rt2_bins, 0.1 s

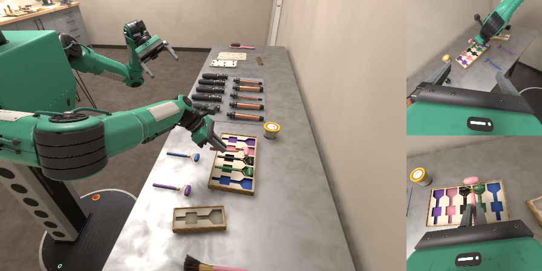R 727 -32 109, 69 -6 -72, -9 -100 0, 11. L 487 227 302, 63 -59 -51, -78 -49 -40, 110. Camera 709 -615 630, -7 78 -63, 100 7 -2

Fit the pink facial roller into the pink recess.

0 135 145 125 128 128 125 255 128 128 128 128 128 128 0
